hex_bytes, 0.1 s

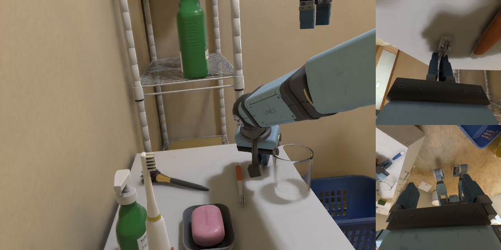R 365 63 930, 0 100 0, 70 0 72, 94. L 153 358 697, 23 87 44, -88 0 47, 7. Camera 378, -4 34 94, 99 11 0

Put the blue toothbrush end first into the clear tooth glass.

8008008008008008000007EA8007D5800800800FFF
